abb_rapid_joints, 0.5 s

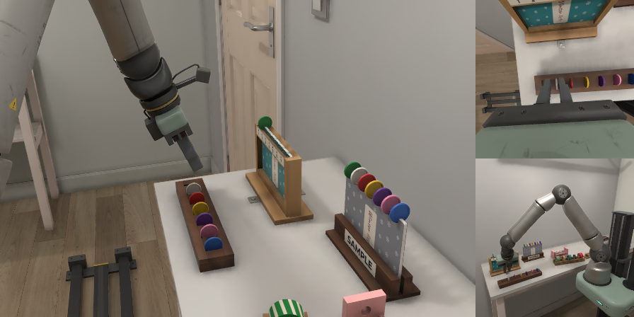R joints 43 31 21 107 -47 43 99, 483 -304 90, 0 -37 -93, -100 0 0, 16. Torso joints 471. Base. Camera -355 -192 473, 89 -21 -41, -24 -97 -4
MoveAbsJ [43.3,31.1,21.1,107.0,-46.6,43.4,98.6], vmax, fine, tool0;
g_MoveTo 15.9;
Set_torso [471.5];
Set_base [0.0,0.0,0.0];

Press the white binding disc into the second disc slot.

MoveAbsJ [41.8,32.3,19.9,108.3,-47.8,41.8,101.0], vmax, fine, tool0;
